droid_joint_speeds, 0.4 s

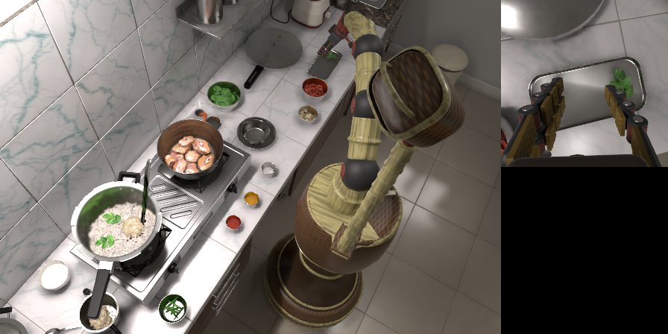R joints 66 48 21 52 17 43 -65, 424 -758 122, 30 -18 -94, -22 -97 11, 54. Torso joints 257. Base. Camera 63 855 1618, 21 -48 -85, -88 -47 4

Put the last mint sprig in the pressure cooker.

[0.13, 0.52, -0.28, -0.53, -0.04, 0.28, -0.01, 0.59, 0.000, 0.000, 0.000, 0.000]
